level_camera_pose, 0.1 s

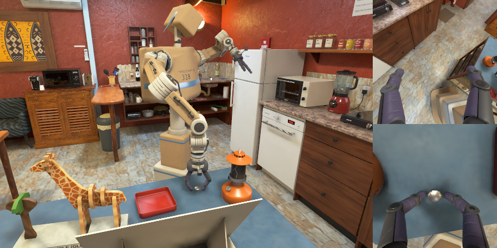R 46 596 871, 0 100 0, -100 0 -2, 36, tips 0 -27 146, 0 26 147. L 408 142 1548, 49 73 -47, -52 -18 -83, 126, tips 0 75 146, 0 -74 147. Base. Camera 614, 0 32 95, 100 0 0
R511649468500600500400500498036t500500500i500500500 L602535637549573453448482417126t500500500i500500500 B500500500

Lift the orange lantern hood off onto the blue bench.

R512644468500600500400500498061t500487500i500514500
